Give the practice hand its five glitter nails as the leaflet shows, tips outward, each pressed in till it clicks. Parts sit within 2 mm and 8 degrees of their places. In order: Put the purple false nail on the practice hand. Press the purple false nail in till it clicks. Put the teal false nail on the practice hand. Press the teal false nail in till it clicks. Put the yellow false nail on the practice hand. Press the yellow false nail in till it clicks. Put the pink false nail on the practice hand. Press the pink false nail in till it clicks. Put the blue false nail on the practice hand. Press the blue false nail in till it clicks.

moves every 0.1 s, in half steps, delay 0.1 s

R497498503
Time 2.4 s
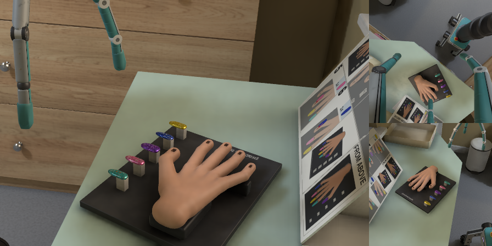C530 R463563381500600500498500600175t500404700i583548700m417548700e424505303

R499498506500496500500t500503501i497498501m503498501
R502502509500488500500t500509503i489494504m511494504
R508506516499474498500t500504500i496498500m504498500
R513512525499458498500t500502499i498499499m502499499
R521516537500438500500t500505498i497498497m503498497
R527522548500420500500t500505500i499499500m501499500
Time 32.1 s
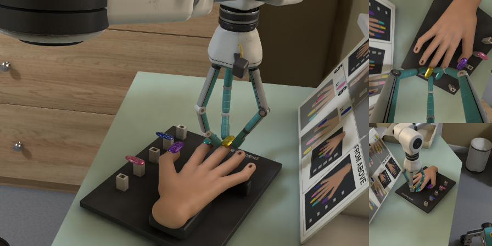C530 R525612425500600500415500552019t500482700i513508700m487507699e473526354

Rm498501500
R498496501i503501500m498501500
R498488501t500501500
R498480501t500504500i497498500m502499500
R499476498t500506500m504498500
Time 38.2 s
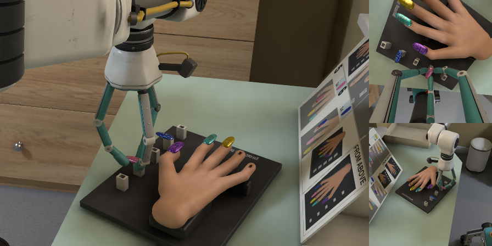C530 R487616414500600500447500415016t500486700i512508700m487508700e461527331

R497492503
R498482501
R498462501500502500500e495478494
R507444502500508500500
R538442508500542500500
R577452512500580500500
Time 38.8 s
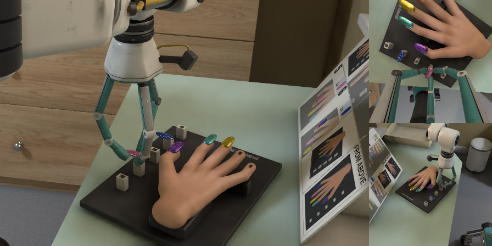C530 R487612414500600500446500416016t500486700i512508700m487508700e460524330

R612470516501616502500
R632484518500634500500e533498553
R639492520500644500500e538500565
R642496521499646498500e539500572
R635498519499640498500e538504578
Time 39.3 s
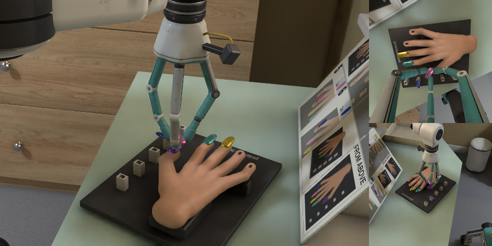C530 R507606416499600500404499472016t500486700i512508700m487508700e465522339

R621502517499626498500
R588510513500594497500
R555518509500560497500
R525516505
hold
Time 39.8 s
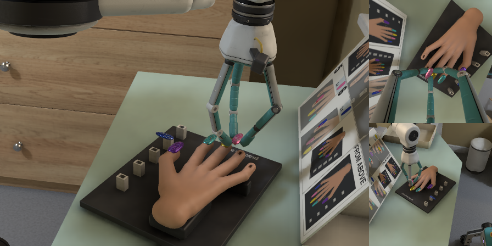C530 R529607419499600500412499548016t500486700i512508700m487508700e472524352

hold
hold
R497498500499500498500
hold
hold
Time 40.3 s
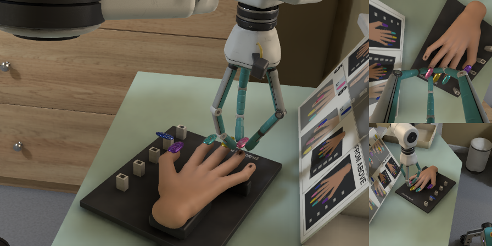C530 R531609419500600500415500552016t500486700i512508700m487508700e472524352

hold
R497502503
R498506501500498500500
R498508501
R498508501
R497508503
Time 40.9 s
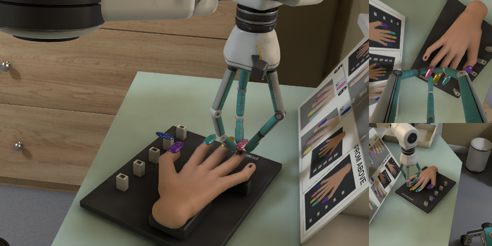C530 R531610419500600500414500552016t500486700i512508700m487508700e472525352

R497506503
R497506503
R498506501
hold
hold
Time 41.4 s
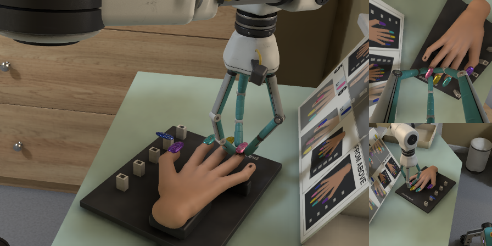C530 R530611419500600500414500551016t500486700i512508700m487508700e472526352

hold
hold
Rt500502500i500498500m501499500
Rt500499500i500499500m500500501
Ri501500500m499500500
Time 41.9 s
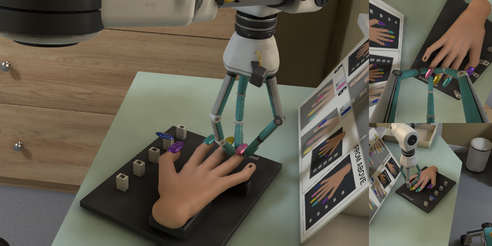C530 R531612419500600500414500551017t500485700i512509699m487508700e472526353

Rt500498500i502501500m498501500
Rm498501499
hold
hold
hold
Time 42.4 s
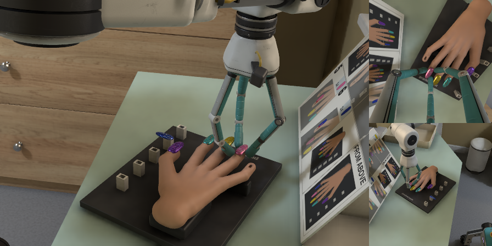C530 R531612419500600500414500551021t500483700i514510700m485509699e472526352

R497492503
R497482503
R498476501t500505500i496496500m504497500
R497474497
R498480494t500506499i496496500
R496488493t500506500i495497500m504498500
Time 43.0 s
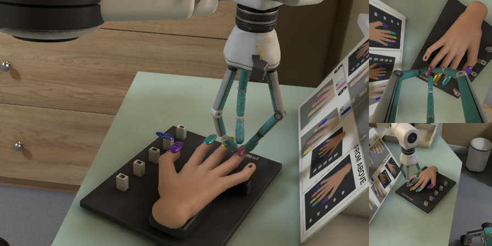C530 R531609418500600500414500552012t500488700i510506700m488507699e472525352

Rt500506500i495497500m504498500
Rt500505500i495497500m504498500
R497500500t500505500i495497500m504498500
R497504500m504498500
R498508501m504497500
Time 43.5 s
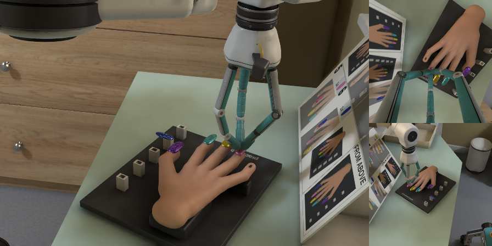C530 R530608417500600500414500551000t500495700i505504701m493504700e472524351

R498510501t500504498i496497498m502498499
R498510501t500505498i494496497m503498498
R498514501m504498498
R498516501
R498518501t500505498
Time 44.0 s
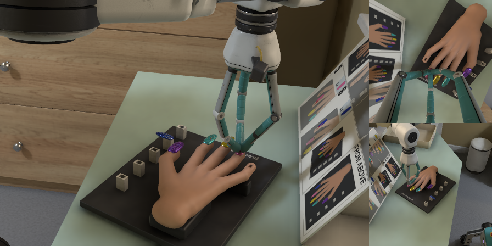C530 R530609417500600500414500552000t500495700i505503700m494504699e472525351

R498518501
R498518501
hold
hold
R498500501
R497486503500496500500
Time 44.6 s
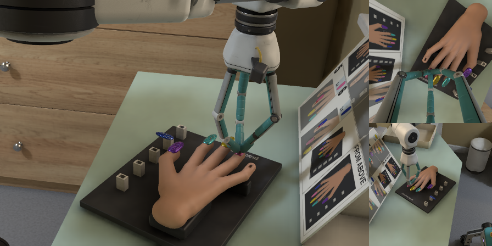C530 R530610417500600500414500552000t500495700i505503700m494504699e472525351

R485476507500482500500
R470468514500462500500t500504499
R445472527500430500500t500502499i497497498m502498499
R427482537500400500500t500499499i499499499m501499499
R412494544500380500500t500492499i506503499m495502500
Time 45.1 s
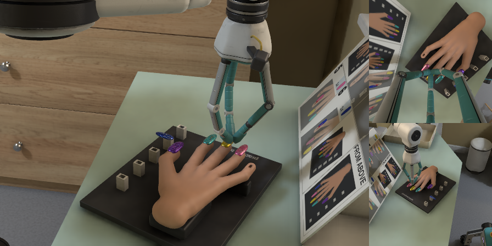C530 R526606420500600500405500530000t500495700i505504700m494504699e471523350

R405496548500370500500t500497500i502500500m499500500e497498490
R402498547500366500500t500494500i506503500m495503500e499496496
R403498549498366501500m497502500
R408506545498374501500t500491500i508505500m492505500
R418512542498388501500t500491500i508505500m492505500
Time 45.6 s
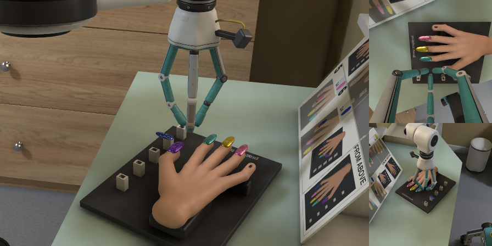C530 R508606429501600500416500445013t500487699i511506699m489506699e471522349

R442522530501422502500
R467528517501456502500
R487524506
hold
hold
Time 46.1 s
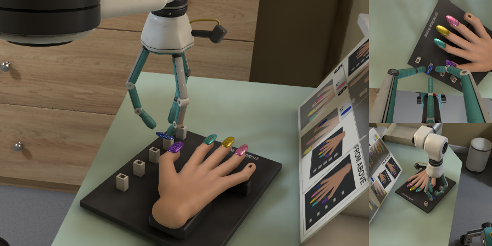C530 R499610433500600500447500415030t500479699i519511700m482511699e471525350

hold
hold
R498508501
R498516501
R498522501
R498524501
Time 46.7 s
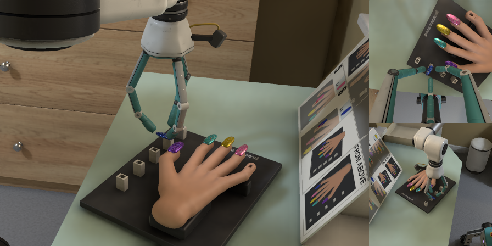C530 R499612433500600500447500415030t500479699i519511700m481511699e471526350

R498522501
R498518501
hold
hold
hold
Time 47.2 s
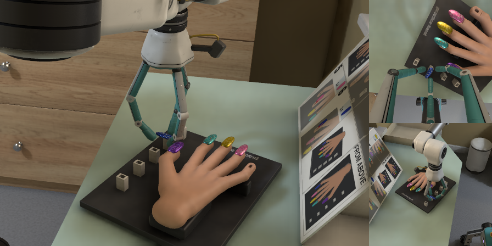C530 R499616433500600500447500415030t500479699i519511700m481511699e471528350

Rt500502500i498498500m502499500
Rt500504500i496497500m504498500
Rt500504500i496497500
Rt500504500i495498500m504498500
Rt500504500i495498500m504498500
Rt500504500i495498500m504498500
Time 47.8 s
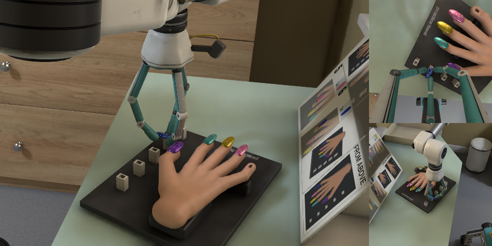C530 R499616433500600500447500415019t500484699i514508700m486508699e471528350

Rt500504500i496497500m504497500
Rt500499500i500499500m504497500
Rt500502499i497497498m502498499
Rt500503499
Rm500499499
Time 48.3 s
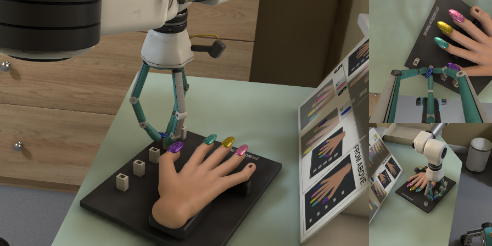C530 R499616433500600500447500415014t500485699i510507699m490507699e471528350

Ri499498499
Ri500498500
Rm501498499
hold
hold
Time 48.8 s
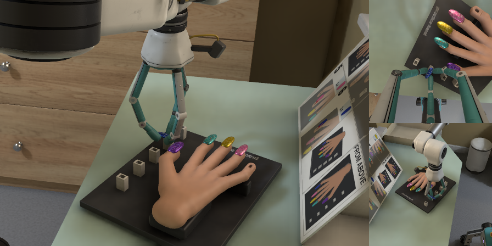C530 R499616433500600500447500415013t500486699i510507699m489507699e471528350

R498492501
R498482501
R498462501
R505444496500508500500
R530442480499542498500
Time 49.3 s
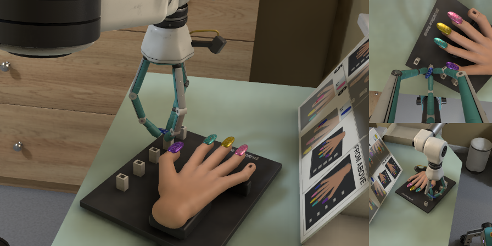C530 R499613433500600500447500415014t500485700i510507699m489507699e471527350

R562452459500582500500e492474484
R589470442500616500500
R606484431500636500500
R611494427500644500500
R612498428500646500500
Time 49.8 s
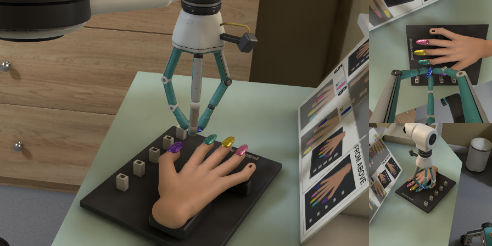C530 R513606424500600500407500462014t500485700i510507699m489507699e470523347

R606500431499640498500
R597502438499626498500
R571510454499594498500
R542518473499560498500
R518516488
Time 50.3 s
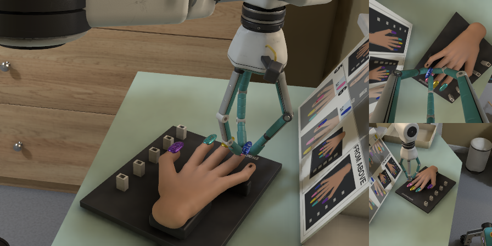C530 R532607411499600501411499545014t500485700i510507699m489507699e470524347

hold
R500502500
hold
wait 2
R498502501500504500500
R497506503500506500500
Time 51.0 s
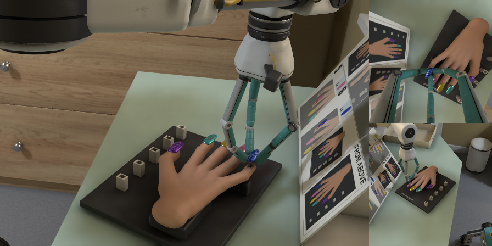C530 R534609410500600500415500552014t500485700i510507699m489507699e470525348

R497508503
R497508503m500498500
R497506503
R498506501
R498506501
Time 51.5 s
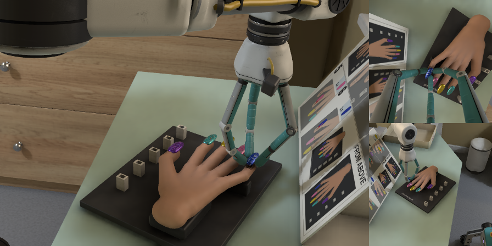C530 R534611410500600500416500555014t500485700i510507699m489507699e470526348

R498506501
hold
hold
hold
Rt500502499
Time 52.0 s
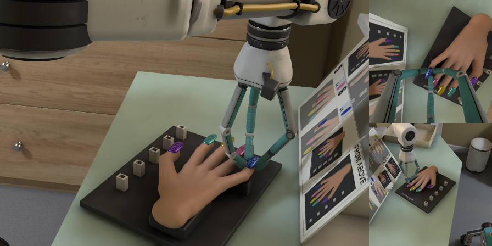C530 R534612410500600500416500555014t500485700i510507699m489507699e470527348

Rt500501500i500499500m500499500
Rt500499500i501500500m499500500
Rt500499500i501501500m499501500
Rt500498500i502501500m498501500
Ri502501500m498501500
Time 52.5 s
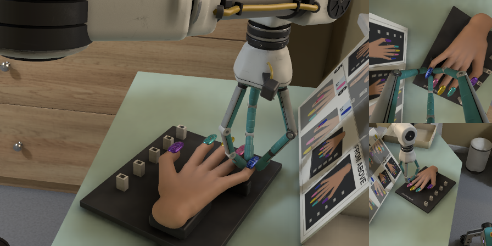C530 R534612410500600500416500555016t500484700i511508699m488508699e470527348

R498496501i502501500
R498488501i502501500
R498478501t500504499i498498500m502499500
R499474498t500503499i498498499
R497476497t500503499i497497499m502498499
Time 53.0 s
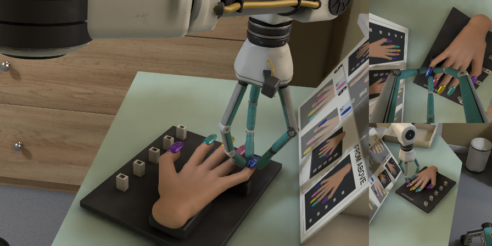C530 R534610410500600500416500555017t500485699i512508699m487508699e470526348

R498484494t500503500i498498500m502498500
R499490493t500503501i498498501m503498501
R499496496t500503501i498499501
Rt500504500i496498500m504498500
R497502500t500506500i496498500m505497500
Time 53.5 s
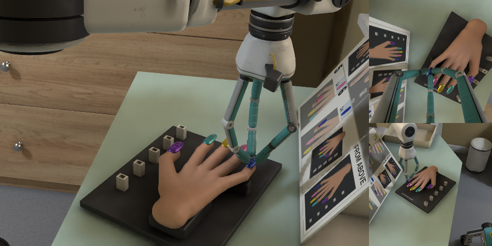C530 R534608409500600500416500555008t500489700i509505700m491505700e470525347

R498506501t500505500i496498500m505497500
R498510501t500505500i496498500m505497500
R497512503t500503499i496498499m504498498
R497512503t500504499i495497499m505497498
R496514501i495497498
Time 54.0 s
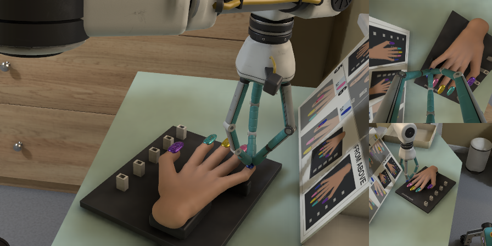C530 R534609409500600500416500555000t500494700i506503700m495503700e470526347

R497518500
R498520501
hold
hold
hold
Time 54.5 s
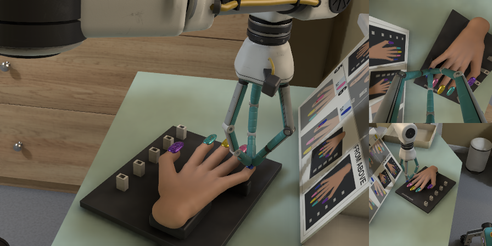C530 R534610409500600501416500555000t500494700i506502699m495502699e470526347

R499500498e501494502
R499484498
R499460498t500501499i498500500m501500500
R494434499t500500499i499500499m500500499
R483400501t500493500i506504500m494504500
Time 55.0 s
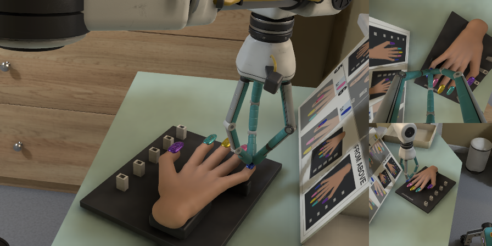C530 R534608408500600500416500555000t500494700i506503700m495503700e470525347

R468384503t500498500i501501500m498501500
R454382501t500494500i506503500m494503500
R446392501t500498500i502501500m498501500
R450414500t500492500i507504500m493504500
R463438502t500489500i510506500m490506500
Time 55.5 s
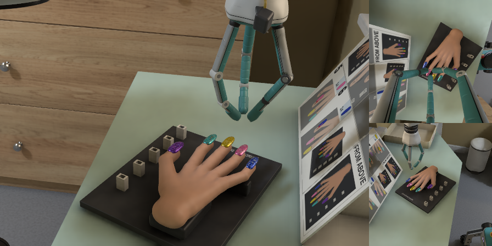C530 R527586408501600500416500555013t500487700i511506699m489506699e467515343

R477464501t500485500i513508500m487508500
Rt500484500i515509500m485509500
Rt500483500i515509500m485509500
Rt500483500i515509500m485509500
Rt500483500i515509500m485508500
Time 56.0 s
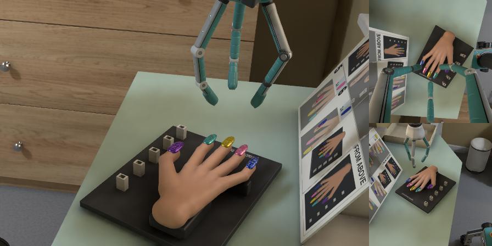C530 R524581408500600500416500555061t500463700i532519700m468519700e465511341

hold
Ri506503500m494503500
hold
hold
hold
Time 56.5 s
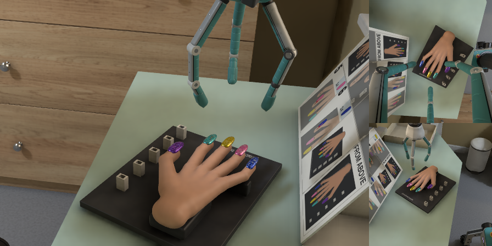C530 R524581408500600500416500555090t500449700i544526700m456525700e465511341

hold
hold
hold
hold
hold
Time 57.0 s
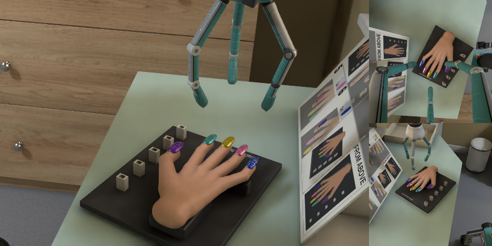C530 R524581408500600500416500555090t500449700i544526700m456525700e465511341

done
